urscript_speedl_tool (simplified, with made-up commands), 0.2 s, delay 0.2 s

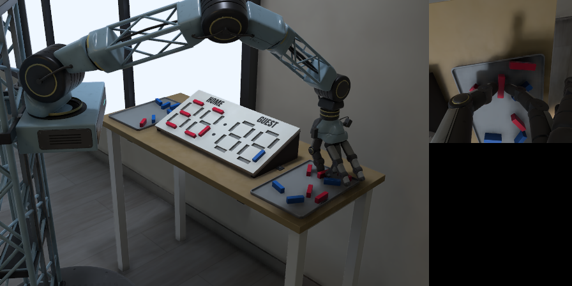R 364 787 1479, 2 100 -3, 54 -3 -84, 11, tips 0 -17 176, 30 125 157, 0 18 179, -30 124 157. Base. Camera 822, 0 43 90, 100 -1 0

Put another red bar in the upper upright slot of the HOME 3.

speedl(in_tool([-0.026, -0.073, -0.162, 0.01, 0.05, -0.04]), a=5)
rq_move(255)
set_thumb([0.000, 0.010, 0.005])
set_index([0.000, 0.000, 0.000])
set_middle([0.000, -0.010, 0.000])
set_ring([0.000, -0.011, 0.008])
set_base([0.000, 0.000, 0.00])
